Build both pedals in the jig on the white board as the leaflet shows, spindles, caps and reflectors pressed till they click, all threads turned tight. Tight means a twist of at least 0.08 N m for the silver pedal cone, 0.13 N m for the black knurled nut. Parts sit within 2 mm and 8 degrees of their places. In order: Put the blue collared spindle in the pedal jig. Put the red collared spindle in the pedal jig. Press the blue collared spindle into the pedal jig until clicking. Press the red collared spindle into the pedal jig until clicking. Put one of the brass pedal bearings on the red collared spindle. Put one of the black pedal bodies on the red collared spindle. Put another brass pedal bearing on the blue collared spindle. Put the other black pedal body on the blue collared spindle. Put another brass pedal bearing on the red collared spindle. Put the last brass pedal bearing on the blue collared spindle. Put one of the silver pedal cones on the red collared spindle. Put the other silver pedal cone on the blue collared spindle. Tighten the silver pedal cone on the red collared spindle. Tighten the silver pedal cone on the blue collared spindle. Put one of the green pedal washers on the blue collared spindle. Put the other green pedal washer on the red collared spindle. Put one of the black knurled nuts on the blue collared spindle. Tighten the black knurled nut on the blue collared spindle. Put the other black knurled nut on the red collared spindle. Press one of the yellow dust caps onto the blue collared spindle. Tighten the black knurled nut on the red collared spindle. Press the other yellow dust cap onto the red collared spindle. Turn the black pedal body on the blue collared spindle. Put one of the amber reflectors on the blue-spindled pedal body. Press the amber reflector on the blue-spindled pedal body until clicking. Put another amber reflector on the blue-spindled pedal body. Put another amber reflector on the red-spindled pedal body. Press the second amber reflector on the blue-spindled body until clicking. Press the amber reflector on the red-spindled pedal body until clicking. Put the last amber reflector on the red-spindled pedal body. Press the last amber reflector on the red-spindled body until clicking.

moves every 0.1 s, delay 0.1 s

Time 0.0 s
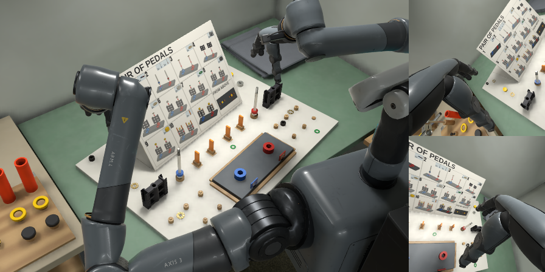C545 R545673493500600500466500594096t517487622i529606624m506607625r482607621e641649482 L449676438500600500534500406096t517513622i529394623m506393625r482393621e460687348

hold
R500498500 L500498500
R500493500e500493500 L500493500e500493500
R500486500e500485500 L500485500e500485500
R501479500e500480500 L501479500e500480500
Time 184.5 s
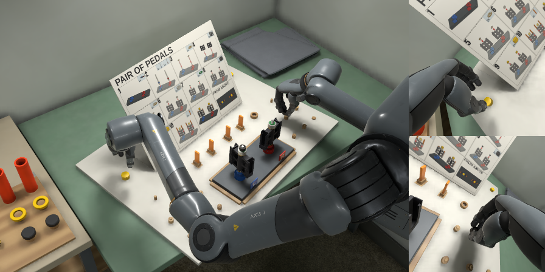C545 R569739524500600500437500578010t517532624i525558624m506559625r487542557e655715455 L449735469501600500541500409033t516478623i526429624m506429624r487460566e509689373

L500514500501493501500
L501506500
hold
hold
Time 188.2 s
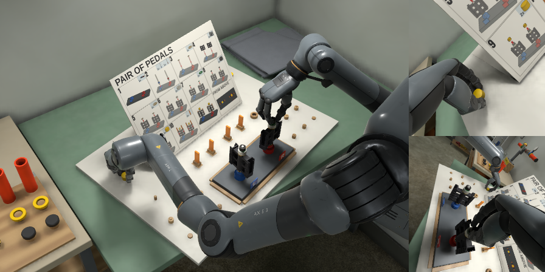C545 R553717491501600499405501469009t517532624i525558624m506558624r486543557e650710478 L448752469500600500551500414018t517472623i525438625m506437625r487460566e513693377

Lt501492498i500505498m500504498r500500497
Lr500500497
Li500505499r500500497
Lr500500497
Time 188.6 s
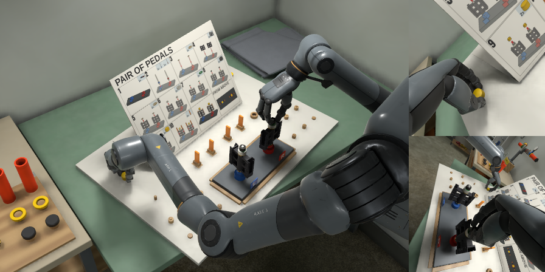C545 R553717491501600499405501469009t518533624i525559625m506559625r486543557e650710478 L448752469500600500551500414017t517471623i525438624m506438624r487460562e513693377

L500496500
L500492500r500499497
Rt500509497 L500486501
L500481501
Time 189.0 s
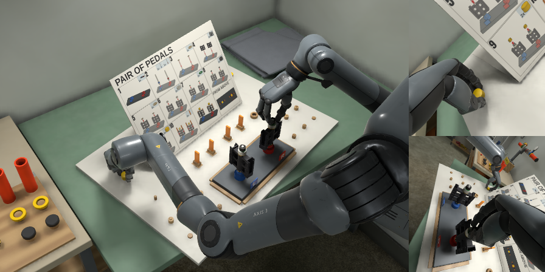C545 R553717491501600499405501469009t518533624i525559625m506559625r486543557e650710478 L448750468500600500551500414017t517471623i525438625m506438624r487459559e513693377

L500476501r500499499
L500474501
L500482500
hold
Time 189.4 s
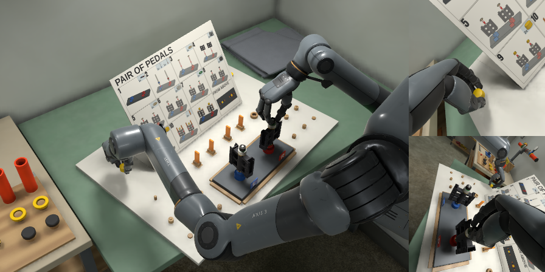C545 R553717491501600499405501469009t517533624i525559625m506559625r486543557e650710478 L448741469500600500551500414017t517471623i525438625m506438624r487458557e512691375

hold
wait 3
L501499501
hold
hold
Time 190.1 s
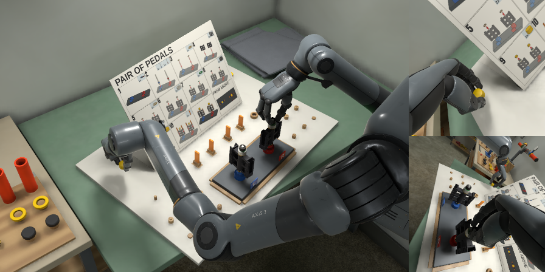C545 R553717491501600499405501469009t517533624i525559625m506559625r486543557e650710478 L448739469500600500551500414017t517471623i525438625m506438624r487458557e511691375

L501500500
hold
Rt500507498i500496499m500496498
Rt500502500i500499500m500498500
Rt500499500i500501500m500501500
R500500500t500499500i500501500m500501500
Rt500498500i500502500m500502500
Rt500498500i500502500m500502500
Rt500495500i501505500m500505500r500499501
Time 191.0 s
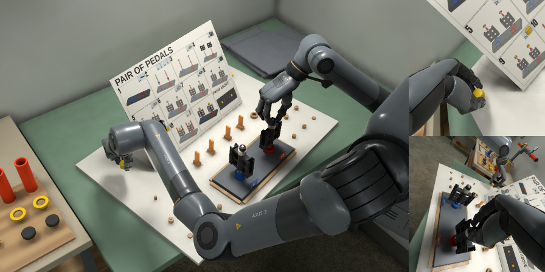C545 R553717491501600499405501469014t517530624i525561625m506561625r486543557e650710478 L448739469500600500551500414017t517471623i525438625m506438624r487458557e511691375

Rt500496499r500499505
Rt500498499r500497507
Rr500498507
Rr500499505
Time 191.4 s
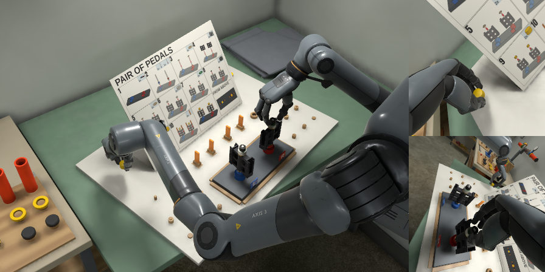C545 R553717491501600499405501469022t517527623i525566625m506566625r487541562e650710478 L448739469500600500551500414017t517471623i525438625m506438624r487458557e511691375

R500502500
R498504498
R491503489r500500501e493503495
R489500481
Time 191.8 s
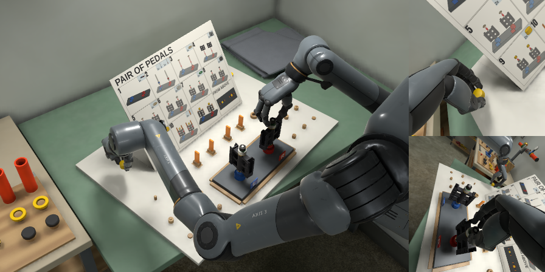C545 R553718490501600499405501469022t517527623i525566625m506566625r487540566e650710478 L448739469500600500551500414017t517471623i525438625m506438624r487458557e511691375

R511499487t500502500 Lt500492498m500503499r500499499
R532500499
R519500512
R494500521
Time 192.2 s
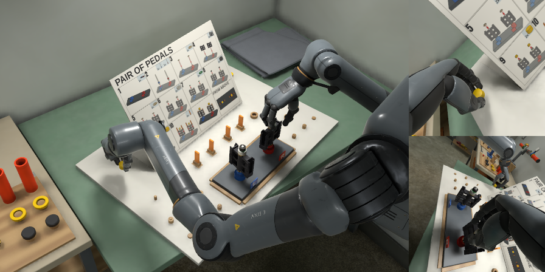C545 R558718486501600499405501469023t517527624i525566625m506568626r487540567e654710474 L448739469500600500551500414017t516471623i525438625m506437624r486457556e511691375

R489500531m500497498
R494501533m500493497
R483501514i500497499
R472500491i499493498m500499500e474501504 L502498501
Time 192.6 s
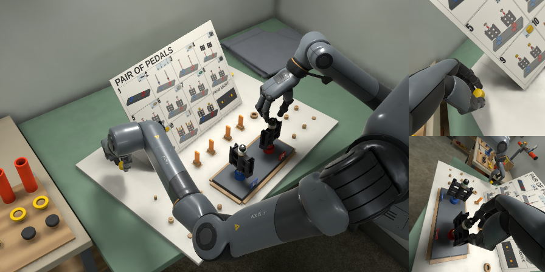C545 R554718497501600499405501469023t517528624i526569626m506566624r487540567e651709479 L447740469500600500551500414017t516471623i525438625m506437624r486457556e511691375

R486498481i500498499e488503496
R508499482m500501501e509503490
R508500480t501500500
R501499477
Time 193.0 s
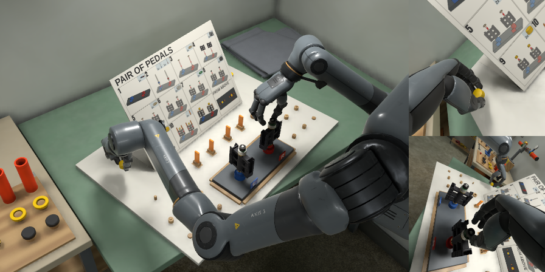C545 R551719491501600500405501470024t513525624i525565624m506566625r487540567e647710478 L448739469500600500551500414017t516471623i525438625m506437624r486457556e511691375

R515499484t506505500 L501499499
R532500497t504508499
R517500511t501503500 L499501498
R493500522 L501499501
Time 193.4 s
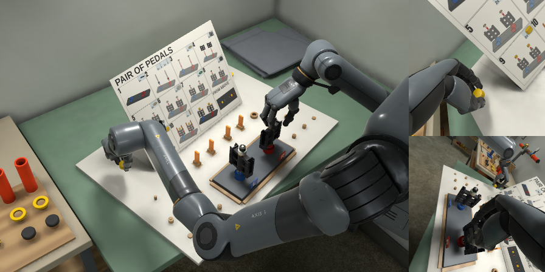C545 R558718486501600500405501469022t518528624i525566624m506567625r487540567e654710474 L448739468500600500551500414017t516471623i525438625m506437624r486457556e511691375

R490501532t499499500
R495501533m500494498
R483500514i500497500e482500508
R471500492i499493499m500499500 L502499501
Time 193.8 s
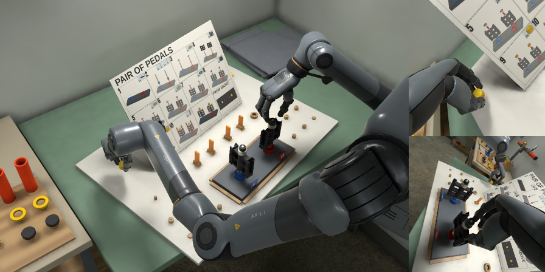C545 R554718497501600499405501469024t517527624i526570625m506566625r487540567e651709479 L447739469500600500551500414017t516471623i525438625m506437624r486457556e511691375

R486499482i500498500
R508499482 L499500498
R508500479
R501499476t504502500
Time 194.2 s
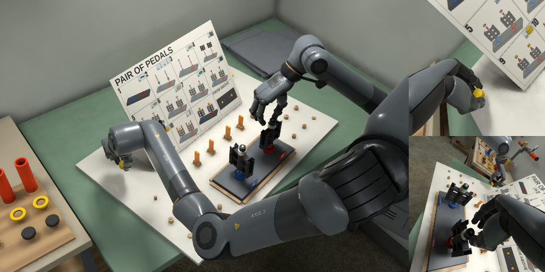C545 R551718491501600500405501470024t513525624i525566625m506566625r487540567e647710479 L447739469500600500551500414017t516471623i525438625m506437624r486457556e511691375

R515499484
R532500498t504508499
R517500512t501502500
R493500522t499500500e488499509
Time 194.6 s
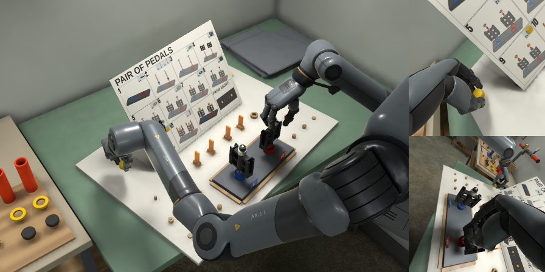C545 R558718486501600500405501469022t518528624i525566625m506567625r487540567e655710475 L448739468500600500551500414017t516471623i525438625m506437624r486457556e511691375

R489501532m500498499e484498512
R495502533m500494498
R484500514
R471499492i499493499 L502499502t502493498i500505498
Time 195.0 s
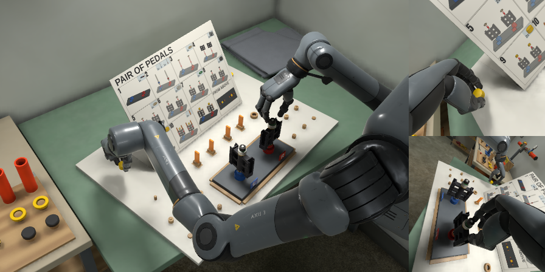C545 R554719497501600499405501469024t517528624i526570625m506566625r487540567e651709479 L447740468500600500551500414017t516471623i525438625m506437624r486457556e511691375

R486499482
R508500482i500500499m500501500 L499500498
R508500479t501500500i500501500
R501499476i500501500
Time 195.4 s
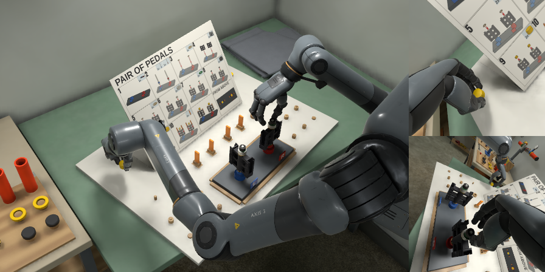C545 R551719491501600500405501470024t512525624i525565624m506566624r487540567e648709479 L447740469500600500551500414017t517471623i525438624m506438624r486457556e511691375

R515499485t506506499
R532500498t504508499e529500486
R518500512t501502500
R493500522t499500500
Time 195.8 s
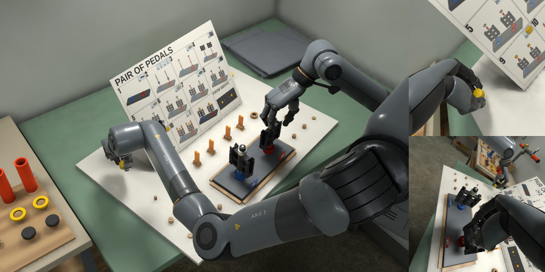C545 R558718486501600499405501469022t518528623i525566625m506568625r487540567e655710474 L448739469500600500551500414017t517471623i525438624m506438624r486457556e511691375

R489501532m500497499
R495501533m500493498
R483500514
R471500491i499492499m500499500 L502499501
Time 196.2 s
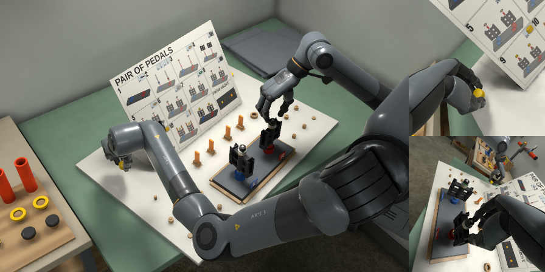C545 R554718497501600499405501469024t517528623i526570625m506566624r487540567e651709479 L447739469500600500551500414017t517471623i525438624m506438624r486457556e511691375

R486499481i500497499m500501500
R508499482i500499500 L499500498
R508500480i500501500
R499499478t505501500
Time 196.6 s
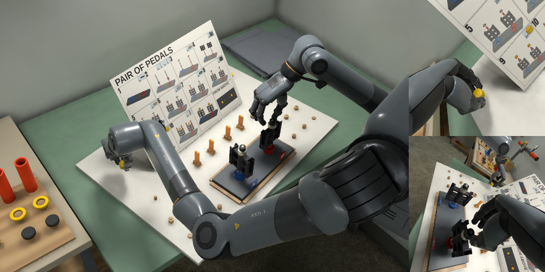C545 R551718491501600500405501470024t513525623i525565624m506566624r487540567e648709479 L447740469500600500551500414017t517471623i525438624m506438624r486457556e511691375

R501499493t506505500e499502495
R508500511t504508499
R508500514t502507499
R505500508
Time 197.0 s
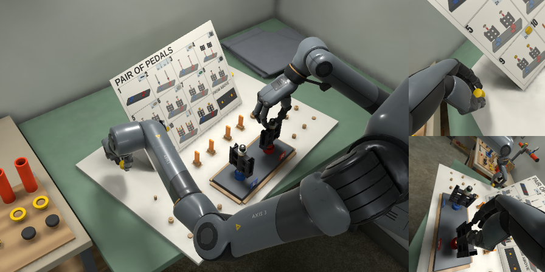C545 R552718490501600500405501470022t518527624i525566624m506566624r487540567e649710477 L448739468500600500551500414017t517471623i525438624m506438624r486457556e511691375

Rt499501500
Rt498499500
R498500497t498498500
R491500488
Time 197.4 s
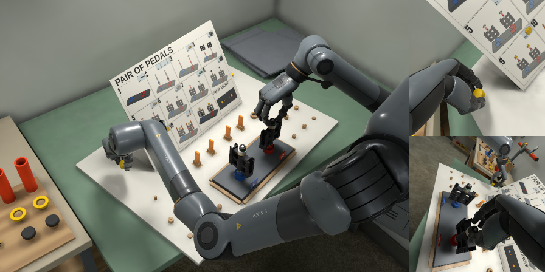C545 R553718491501600499405501469021t518529623i525566624m506566624r487540567e650710478 L448739469500600500551500414017t517471623i525438624m506438624r486457556e511691375

R489500481
R511500487t500502500 Lt500492498
R532499499 L500500500
R519500511
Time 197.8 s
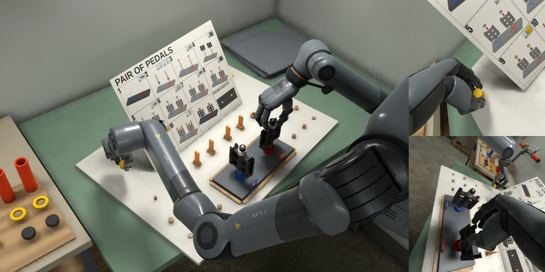C545 R555718486501600500405501469023t517527624i525566624m506566624r487540567e651710476 L448739469500600500551500414017t516471623i525438624m506438624r486457556e511691375

R493500520
R489501531
R494502534m500493499e490497510
R483501514
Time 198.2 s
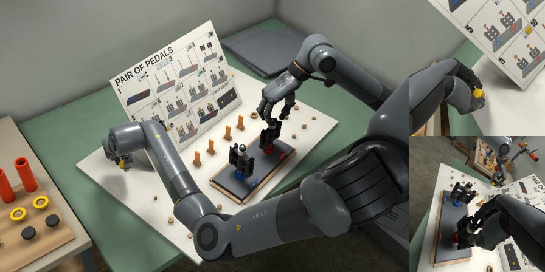C545 R555718494501600499405500469025t517528624i526572625m506567624r487540567e652709478 L448739468500600500551500414017t516471623i525438624m506438624r486457556e511691375

R472499491i499493499m500499500
R486498481
R507499482i500499500m500501500
R508500480
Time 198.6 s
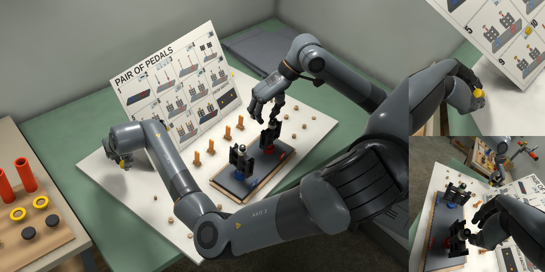C545 R549718492501600500405501470021t514528623i525565624m506565624r487540567e646709480 L448739469500600500551500414017t516471623i525438624m506438624r486457556e511691375

R501500476t505500500i500501500
R516500483t507505500
R532500496t507509499
R517500511t502504500 L499500498
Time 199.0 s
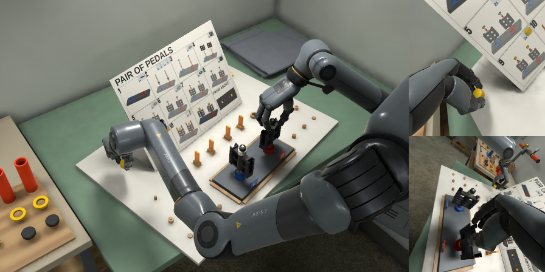C545 R555718486501600500405501469023t517526624i525566624m506566625r487540567e651710477 L448739469500600500551500414017t516471623i525438624m506438624r486457556e511691375

R493500522t499500500e488499508
R489501532e484499512 L500501502
R494501537m500495499
R483501515i500498500
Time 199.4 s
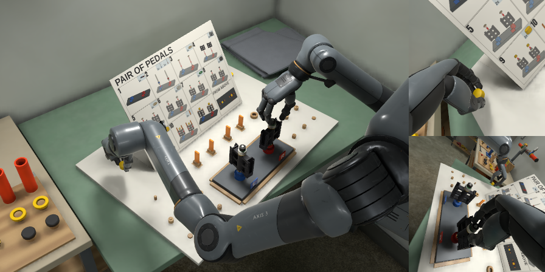C545 R555718493501600499405500468025t517528624i526572625m506567625r487540567e652709478 L448739468500600500551500414017t516471623i525438624m506438624r486457556e511691375

R471500493i499492499m500499500 L502498502
R486499482i500497500
R508499481i500499500 L499500498
R508500479i500501500
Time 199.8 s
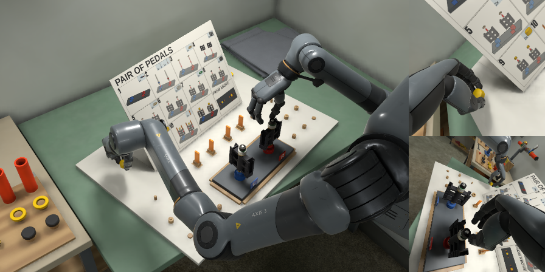C545 R549718492501600500405501470022t514527623i525565625m506565625r487540567e646709481 L448739469500600500551500414017t516471623i525438624m506438624r486457556e511691375

R498499478 Lt502492499i500504499m500504499
R501499493t505506500 L501499499
R509499511t505510499
R508500514t502507499
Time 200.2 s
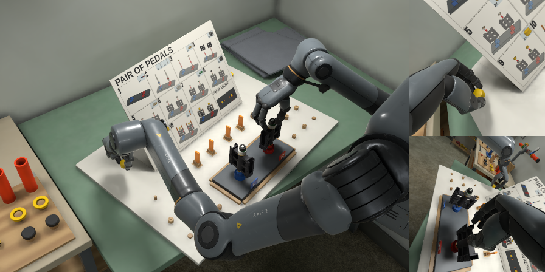C545 R551718488501600499405501469024t518525624i525566625m506565625r487540567e649710478 L448739469500600500551500414017t517471624i525438625m506438625r486457556e511691375

R504500507t501504499
Rt499501499
Rt498499500
Rt498498500
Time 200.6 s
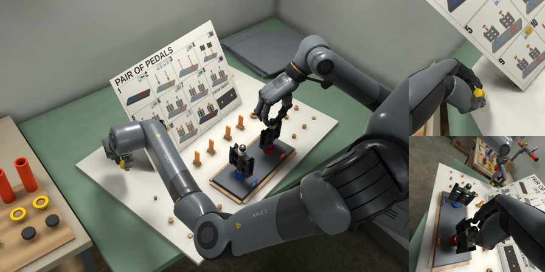C545 R553718491501600499405501469019t518530623i525566625m506565625r487540567e651709479 L448739469500600500551500414017t517471624i525438625m506438625r486457556e511691375

hold
Rt499504500i500495500m500495500
Rt500504500
Ri500495500m500495500
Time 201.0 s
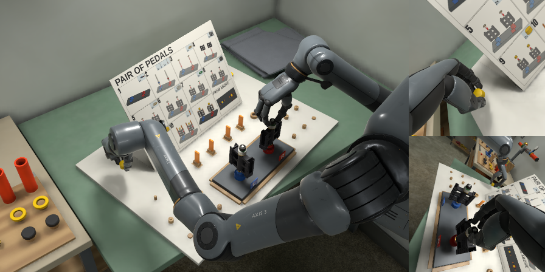C545 R553718491501600499405501469017t517530623i525564625m506563625r487540567e651709479 L448739469500600500551500414017t517471624i525438625m506438625r486457556e511691375

R500500500t500499500i499495500m500495500
Ri499495500m500495500
Ri500499500m500494500
Rt501505499i500496499m500497499
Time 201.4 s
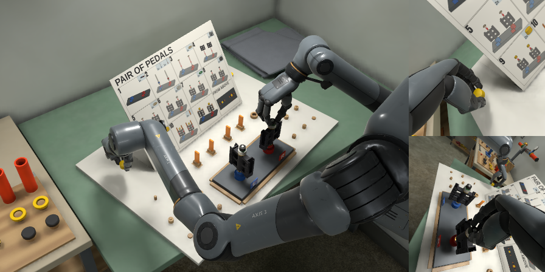C545 R553718491501600499405501469012t517530623i525559625m506558625r487540567e651709479 L448739469500600500551500414017t517471624i525438625m506438625r486457556e511691375

Rt502517495i499491497m500493496r500500498
Rt503527490i499485494m500489493r500500497
Rt502522492i499488495m500490494r500500497
R500501500t502519493m500491495r500500497
R500502500i499489496r500500497e499502496
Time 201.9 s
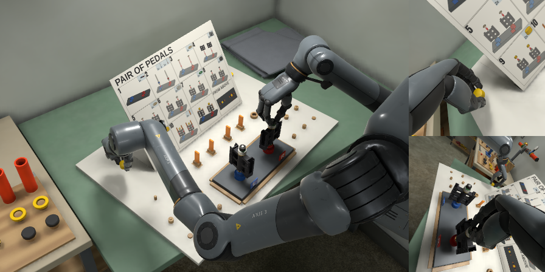C545 R553718491501600499405501469007t516533623i524558625m506556624r487540564e651709479 L448739469500600500551500414017t517471624i525438625m506438625r486457556e511691375

R500502500500505500500r500500497
R500502500500513500500t503522492i499488495m500490495r500500497 Lt500492498
R500502500500518500500t504525490i499486494m500488493r500500497
R500502501500520500500t505527489i499485494m500486493
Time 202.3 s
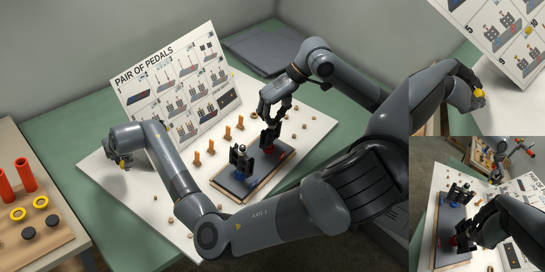C545 R553718491501600499403501477008t515533623i524558624m506557624r487540560e651710476 L448739469500600500551500414017t517471624i525438625m506438625r486457556e511691375

R500502501500520499500r500501498
R500502501500520499500
R500502501500521500500t509527489m500485492r500501499
R500502501500521500500
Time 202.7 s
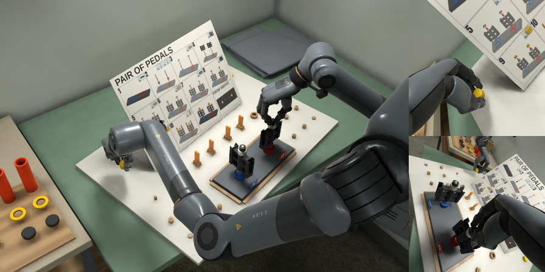C545 R553718490501600499400501506007t512533622i524557624m506557625r487541558e652712471 L448739469500600500551500414017t516471624i525438625m506438625r486457556e511691375

R500502501500521500500r500501499
R500502500500520500500t510527489m500488494
R500502499500520500500
R499502500499521500500
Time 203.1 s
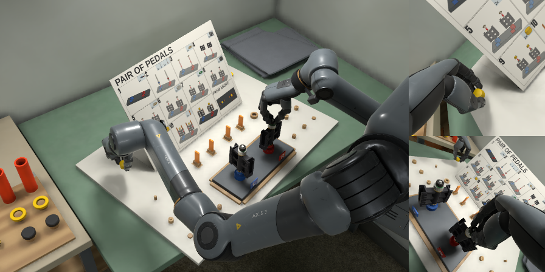C545 R553718491500600499406501535006t512534622i524558624m506555624r487542557e651714465 L448739469500600500551500414017t516471624i525438625m506438625r486457556e511691375

R499502500499518500500t512527489r500501500
R500502499500513500500
R499502499500508500500
R499502500500507500500
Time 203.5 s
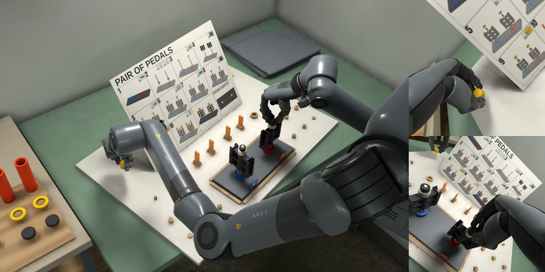C545 R553718491500600499418501557006t512534622i524558624m506555624r486543556e648715460 L448739469500600500551500414017t516471624i525438625m506438625r486457556e511691375

R499502500500507499500t513528488i499485493
R499503500500508499500e498500500
R499503500499508500500e501499504
R500505500499507500500t503520491i499490496m500489493
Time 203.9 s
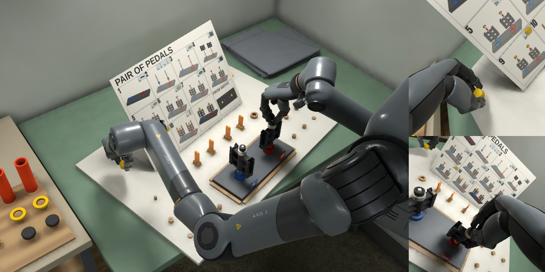C545 R553718491500600500424501565000t517539621i524554623m506554624r486543556e646715460 L448739469500600500551500414017t516471624i525438625m506438625r486457556e511691375

R500506499500507500500e501500503
R500506499500507499500
R500505500499506499500
R500505500499507499500
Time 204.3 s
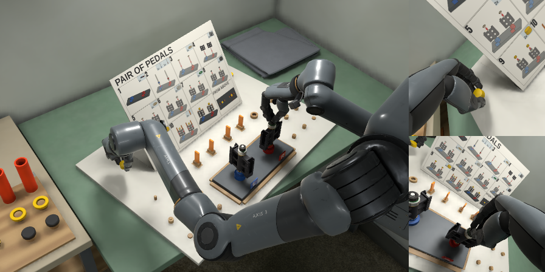C545 R553718491499600499431500572000t516539621i524554623m506555624r486543556e646715461 L448739469500600500551500414017t516471624i525438625m506438625r486457556e511691375

R500505500500510499500
R500506500500515499500e495499502
R500506500500516499500e496498508
R501506500499512499500e497499504
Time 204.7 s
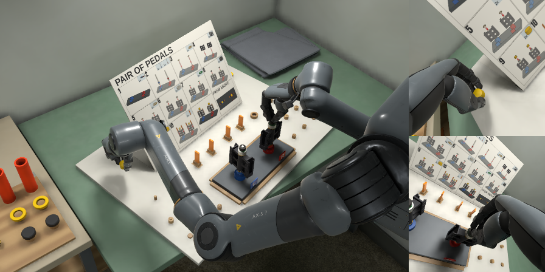C545 R553718491500600499443500582000t514539621i524553623m506555624r486543556e643715461 L448739468500600500551500414017t516471624i525438625m506438625r486457556e511691375

R501506500499509500500e497501500
R501506500500508499500e498500502
R501506500500507499500e498499505
R501506500499507499500e499499506
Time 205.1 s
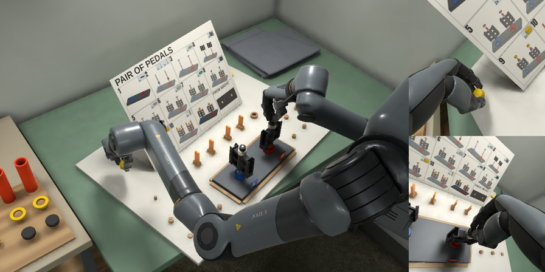C545 R553718491499600499455500589000t512539621i524553622m506556624r486543556e641715463 L448739469500600500551500414017t516471624i525438625m506438625r486457556e511691375

R501506500499506499500t507521491e499499504
Re501500501
hold
hold
